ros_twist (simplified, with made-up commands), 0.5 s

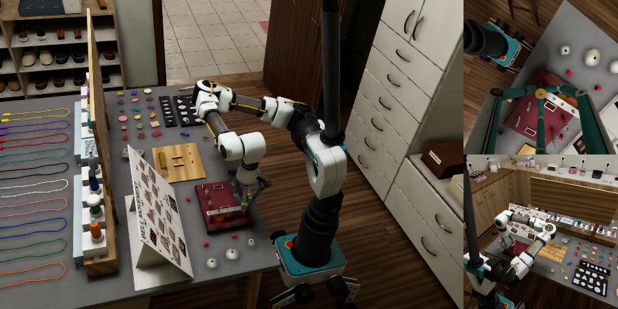R 389 51 85, 0 -1 -100, 100 7 0, 19, tips 0 -16 199, 14 8 199, -14 8 199. Base. Camera 758 982 1228, -23 -71 -67, -96 26 6

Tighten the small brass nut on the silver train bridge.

twist: {linear: {x: 0.000, y: 0.000, z: 0.000}, angular: {x: 0.01, y: 0.00, z: -2.03}}
gripper: {position: 0.004}
thumb: {thumb_x: 0.000, thumb_y: 0.004, thumb_z: -0.001}
index: {index_x: -0.009, index_y: -0.004, index_z: -0.004}
middle: {middle_x: 0.007, middle_y: -0.003, middle_z: -0.003}
cmd_vel: {linear: {x: 0.000, y: 0.000}, angular: {z: 0.000}}
